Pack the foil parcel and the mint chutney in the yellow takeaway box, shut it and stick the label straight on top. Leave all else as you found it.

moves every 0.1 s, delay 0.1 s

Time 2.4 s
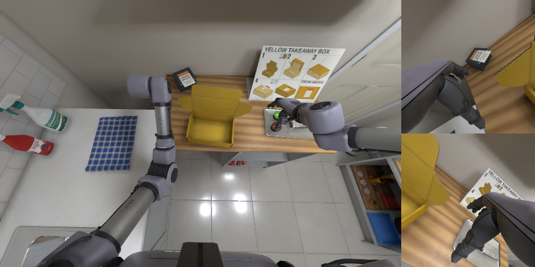C568 R580628324500600500502500600096t515488623i526605624m505606625r484606622l460602603e617524253 L454636357500600500498500400096t515512623i526395624m505394625r484394622l460398603e464629265 E501569

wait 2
Rr501490501l500498501
Rr504458494l505476507
Rr505437467l511447495
Rr503450447l512440467
Rr501479458l507463454
Rr500496480l501490466
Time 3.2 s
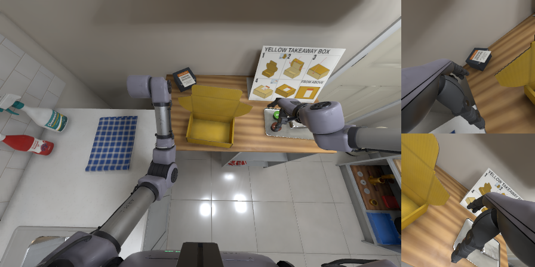C568 R580628324500600500502500600096t515488623i526605624m505606625r489542590l472547597e617524253 L454636357500600500498500400096t515512623i526395624m505394625r484394622l460398603e464629265 E501569

Rr500499493l499502485
Rr500500495l500501494
R501499501
R504497503501500500500
R509493506503501499500
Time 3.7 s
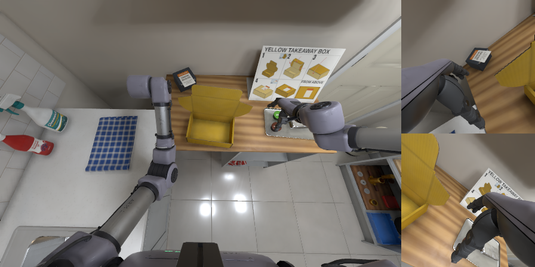C568 R580628325500600500502500600096t515488623i526605624m505606625r489540567l473538560e617524253 L454636357500600500498500400096t515512623i526395624m505394625r484394622l460398603e464629265 E501569

R516488510505502498500
R523483513507502498500
R529479516509503498500
R536475517510504497500
R542472516511505496500
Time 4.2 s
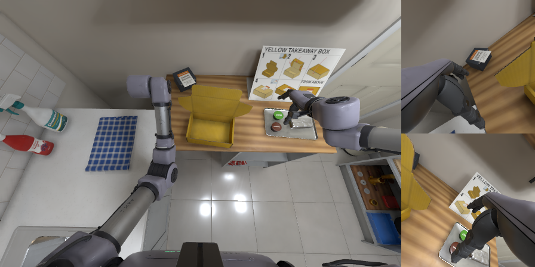C568 R590620331503599511506489599096t515488623i526605624m505606625r489540567l473538560e623526245 L454636357500600500498500400096t515512623i526395624m505394625r484394622l460398603e464629265 E501569

R549470515511507495500
R554470512511508495500
R559472508512508495500
R561476503511509495500
R562481499509511496500
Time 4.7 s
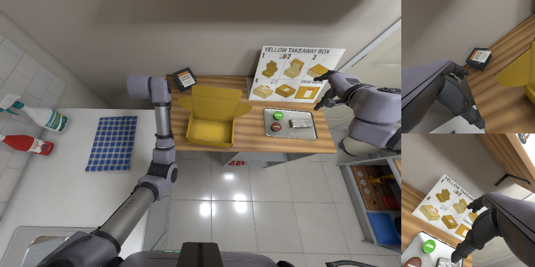C568 R618604339514595530516468594096t515488623i526605624m505606625r489540567l473538560e634539228 L454636357500600500498500400096t515512623i526395624m505394625r484394622l460398603e464629265 E501569

R562488495507511497500
R559497492506511498500
R554506490504510499500
R549515489502509501500
R540524491501508502500e494566495
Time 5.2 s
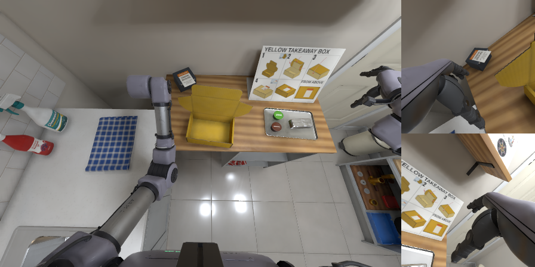C568 R650599336524590537531457584096t515488623i526605624m505606625r489540567l473538560e640565215 L454636357500600500498500400096t515512623i526395624m505394625r484394622l460398603e464629265 E501569

R533530493499508503500
R527531497497508503500
R519534501496508504500
R507536507494506505500
R497537512493503507500
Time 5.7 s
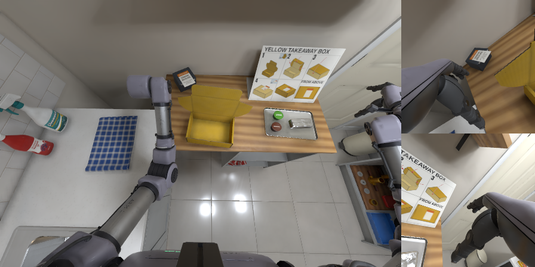C568 R667615334523592531546462580096t515488623i526605624m505606625r489540567l473538560e633598219 L454636357500600500498500400096t515512623i526395624m505394625r484394622l460398603e464629265 E501569

R485535518493500508500
R476532521492497507500
R468528525492494507500
R464522526493493507500
R461517526494492506500
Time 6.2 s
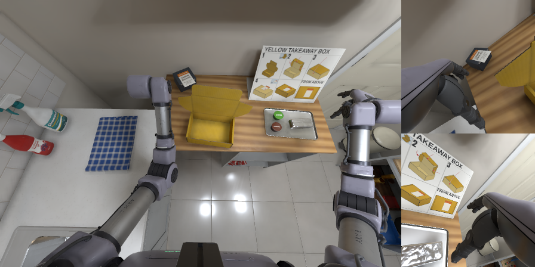C568 R658634343508598518548480586096t515488623i526605624m505606625r489540567l473538560e616616240 L454636357500600500498500400096t515512623i526395624m505394625r484394622l460398603e464629265 E501569

R462512524495491505500
R465508520496492504500
R469505517496493504500
R476503513497494503500
R484501509499495502500
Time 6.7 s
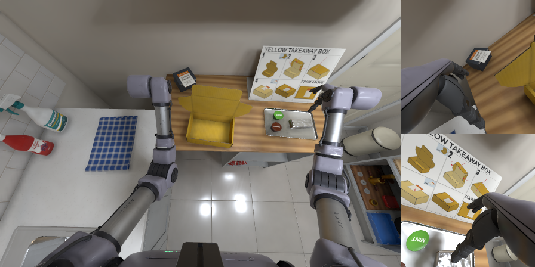C568 R638640355497600509536493593096t515488623i526605624m505606625r489540567l473538560e603619256 L454636357500600500498500400096t515512623i526395624m505394625r484394622l460398603e464629265 E501569

R492500505
hold
R500500500
hold
hold
R503502497499499500500m500499500 L497500498504498494500t500499500i500501500r500501500l500501500
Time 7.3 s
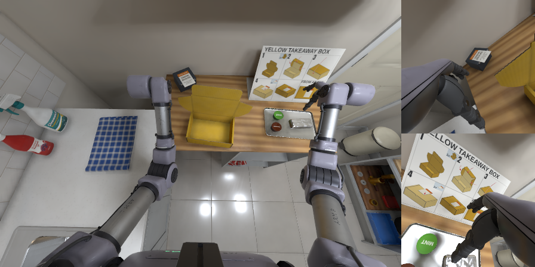C568 R633640357495600508532494595096t515488623i526605624m505606625r489540567l473538560e600619259 L454636357500600500498500400096t515512623i526395624m505394625r484394622l460398603e464629265 E501569

R505505494499497499500t500502501i500499501m500498500 L495500495507496487500t500494502i500503501m500502500r500503500l500502501
R506508490499495499500t500504501r500500499l500500499 L494499492508497485500t500499500i500501500m500501500r500501500l500501500
R508509490499494499500t500501500 L493497492508498484500t500498501i500502501m500504500r500503500l501503502
R510509489499493499500t500501500i500499500m500498500 L491496490508499484500l500502501
R512511486499492499500t500502501 L488494487508500484500t500497500i500503500m500501500r500501500l500499500
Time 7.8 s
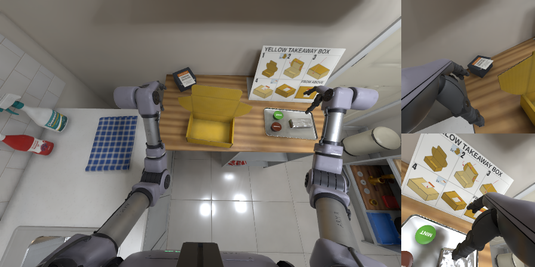C568 R636643353496600505524496597096t515490624i526603625m505605625r489540566l473538559e603619255 L452635354524596513504513401096t515509624i526397625m505397625r484397622l461400604e456636259 E501569

R514514482498490498500t500504501m500499500 L484491481507502484500t500497500i500504500m500503500r500503500l500501500
R517517480498488498500t500509502i500501500m500498501 L478486476506504484500t500495501i500501500m500502500r501506500l500502501
R516519481498488499500t500502500i500504499m500499500 L471482472504505487500t500484502i500506502m500506500l501503502
R514519482498489498500t500502500i500501499m500495500 L467480469502504491500t500497500i500503500m500502500r500501500
R510518487499490498500 L467477468501502495500t500499499i500503499m500504500r500502500l500502501
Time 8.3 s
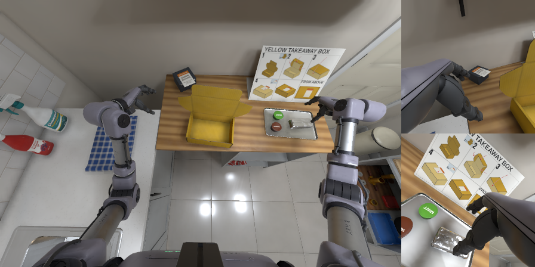C568 R645652343498600501504499600090t515496625i525601626m505602626r489540566l473538559e611617247 L442627342548585521504522403080t515497626i525403627m505402625r485403622l462405607e425642245 E501569

R506517492499493499500i500497500m500496500 L471477469m500504500r500503500
R503509497t500503500i500500501m500499500 L483485481500501499500t500499500i500499500m500501500
R501503500500499500500t500508501i500498501m500497500r500500498l500500499 Lt500492501i500504501m500503500
R502499501t500499500i500498500m500499500r500500501l500500501 Lt500501500i500502500m500501500
Rt500501500i500499500m500498500r500500501l500500501
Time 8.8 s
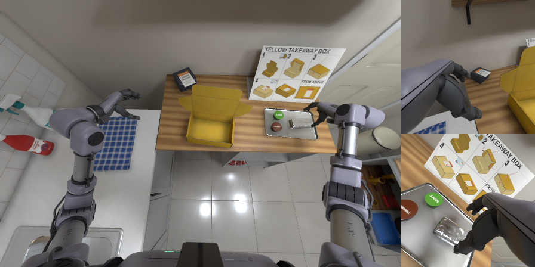C568 R647658340500600500495500600081t515501625i525598626m505596625r489540565l473538559e613617245 L432619332551584521503523403075t515496625i525406626m505405625r485406622l462406607e392632232 E501569

Rt500495499i500500499m500501500
hold
R501510500
R503529500
R503541499500501500500
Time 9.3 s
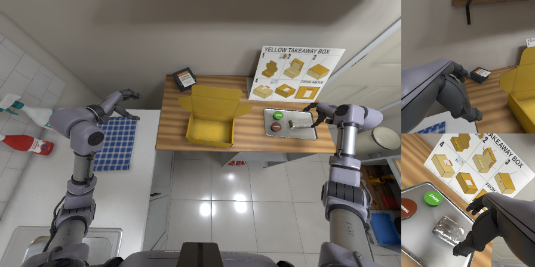C568 R647661340500600500495500600085t515497624i525597626m505597625r489540566l473538560e613617245 L432620332551583521503523403080t515500625i525406625m505406625r485406622l462406607e392632232 E501569

R501540500
R501531500
R500520500500500499500
R500511500
R500505500
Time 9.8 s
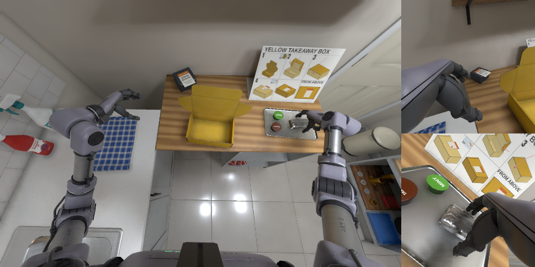C568 R648678340500600500496500600086t515497624i525597626m505597625r489540566l473538560e608620249 L432620332551584521503523403080t515500625i525406625m505406625r485406622l462406607e392632232 E501569

hold
hold
Rt500503500i500497500m500497500
Rt500505500i500496500m500495500
Ri500496500
Rt500505500i500496500m500495500
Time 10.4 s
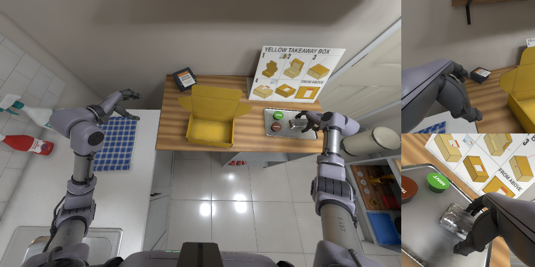C568 R648678340500600500496500600078t515500625i525594626m505593625r489540566l473538560e607620249 L432620332551584521503523403080t515500625i525406625m505406625r485406622l462406607e392632232 E501569

Rt500505500i500496500m500495500
Ri500496500m500495500
Rt500504500i500496500m500495500
Rt500504500i500496500m500495500
Rt500504500i500496500m500495500
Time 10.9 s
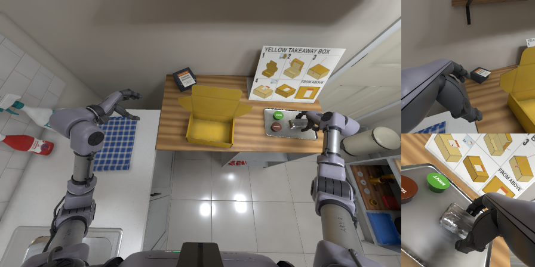C568 R648678340500600500496500600066t515506624i524587626m505586625r489540566l473538560e607620249 L432620332551584521503523403080t515500625i525406625m505406625r485406622l462406607e392632232 E501569

Rt500504500i500496500m500495500
Rt499504500i500496500m500495500
Rt499504500i500496500m500495500
Rt500499500i500495500m500500499
Ri500495500
Rt500501500i500500499m500499500
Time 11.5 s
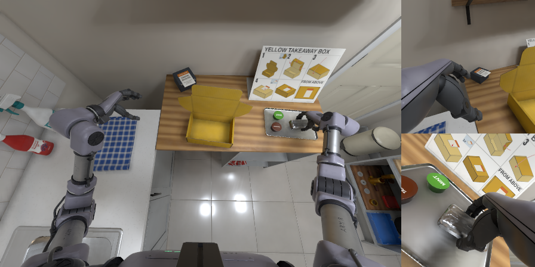C568 R648678340500600500496500600056t515510625i524581626m505581625r489540566l473538560e607620249 L432620332551584521503523403080t515500625i525406625m505406625r485406622l462406607e392632232 E501569

Rt500507500i500499500m500496500r500500499l500500499
Rt500512499i500497499m500494499r500500497l500500497
Rt501513499i500495500m500494499
Rr500500497l500500497
R500500500t501512499i500494500m500493499r500500497l500500498
Rl500500498
Rm500493499r500500497l500500498
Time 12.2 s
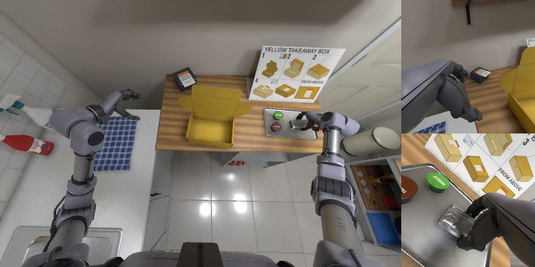C568 R648678340500600500496500600052t515512624i523580625m505579625r489540562l473538556e607620249 L432620332551584521503523403080t515500625i525406625m505406625r485406622l462406607e392632232 E501569

hold
R500493500r500501497l500501498
R500480500
R496468500501500500500
R487461498502500500500r500501498l500501498
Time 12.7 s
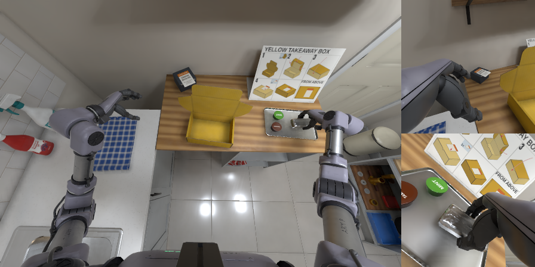C568 R648673340500600500496500600052t515512624i523579625m505579625r488541558l473539553e608620248 L432620332551584521503523403080t515500625i525406625m505406625r485406622l462406607e392632232 E501569

R476461496504500501500
R467465495505499501500
R461470494505499501500
R459472494504499501500
R457474494504499501500
